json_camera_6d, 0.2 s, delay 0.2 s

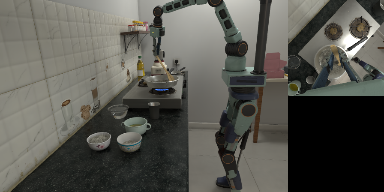R 92 -317 1462, -1 85 53, 69 -38 62, 20. Base. Camera 501, -6 -95 -29
{"arm": {"position": [0.092, -0.317, 1.462], "rotation": [-0.725, -0.369, 0.582, 0.689, -0.377, 0.619], "gripper": 0.020}, "base": [0.000, 0.000, 0.000]}

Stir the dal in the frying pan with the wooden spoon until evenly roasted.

{"arm": {"position": [0.064, -0.347, 1.495], "rotation": [-0.654, -0.546, 0.523, 0.749, -0.372, 0.549], "gripper": 0.000}, "base": [0.000, 0.000, 0.000]}
